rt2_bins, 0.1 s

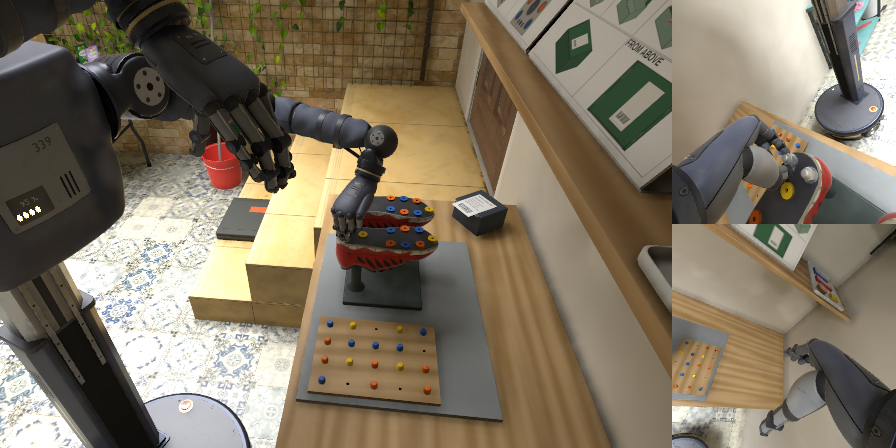R 439 54 613, 0 0 -100, 100 0 0, 96, tips 15 -12 123, 21 106 124, 4 106 125, -13 107 122, -28 104 102. L 392 433 218, 0 0 -100, 19 98 0, 4, tips 15 -33 124, 16 -59 126, 7 -45 63, -11 -43 56, -22 -42 51. Base. Camera 718 -269 843, -35 71 -61, 89 45 0

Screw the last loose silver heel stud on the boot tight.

0 128 128 128 128 128 128 0 128 128 128 128 128 128 128 128 128 128 128 128 128 128 128 128 128 128 129 127 115 240 128 130 128 128 125 128 128 128 128 128 128 128 128 128 128 128 128 128
